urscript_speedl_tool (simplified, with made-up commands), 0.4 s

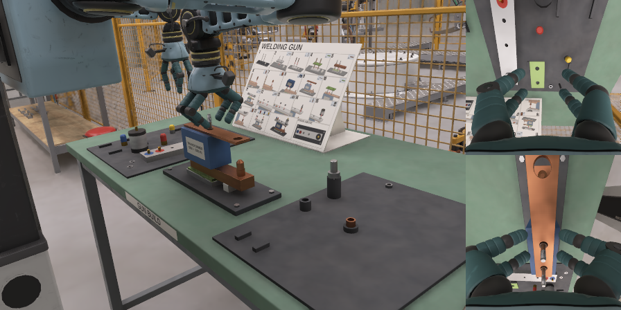R -65 244 889, 0 100 -1, -82 0 -57, 39, tips 19 -28 112, 19 28 112, -19 28 112, -19 -28 112. L -185 217 1287, 0 100 0, -60 0 80, 54, tips 18 36 132, 19 -35 132, -19 -35 131, -19 35 131. Base. Camera 381, -3 33 94, 100 9 0

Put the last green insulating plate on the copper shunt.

right: speedl(in_tool([0.000, 0.000, 0.000, 0.00, 0.00, 0.00]), a=5)
right: rq_move(166)
right: set_thumb([0.000, 0.000, 0.000])
right: set_index([0.000, 0.000, 0.000])
right: set_middle([0.000, 0.000, 0.000])
right: set_ring([0.000, 0.000, 0.000])
left: speedl(in_tool([0.000, 0.000, 0.000, 0.00, 0.00, 0.00]), a=5)
left: rq_move(0)
left: set_thumb([0.000, 0.056, -0.004])
left: set_index([0.000, -0.056, -0.004])
left: set_middle([0.000, -0.056, -0.004])
left: set_ring([0.000, 0.056, -0.004])
set_base([0.000, 0.000, 0.000])
